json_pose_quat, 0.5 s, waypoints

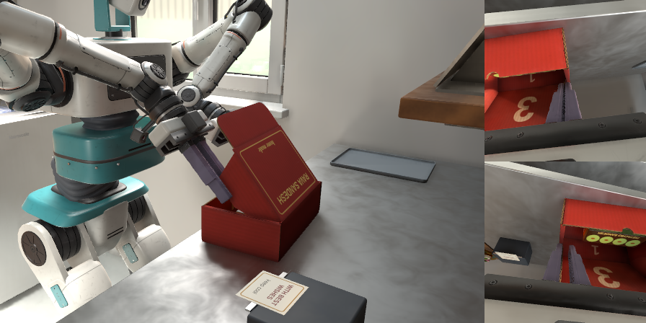R 499 -161 106, 68 3 -73, -4 100 1, 14. L 492 60 104, 89 5 -46, -6 100 -1, 2. Base. Camera 880 -791 404, -46 83 -30, 87 49 3
{"right": {"position": [0.499, -0.161, 0.106], "rotation": [0.368, -0.014, 0.930, 0.013], "gripper": 0.014}, "left": {"position": [0.492, 0.060, 0.104], "rotation": [0.518, -0.027, 0.855, 0.010], "gripper": 0.002}, "base": [0.000, 0.000, 0.000]}

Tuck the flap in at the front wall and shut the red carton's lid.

{"right": {"position": [0.475, -0.201, 0.127], "rotation": [0.275, -0.078, 0.958, 0.011], "gripper": 0.021}, "left": {"position": [0.493, 0.060, 0.102], "rotation": [0.514, -0.028, 0.858, 0.011], "gripper": 0.004}}
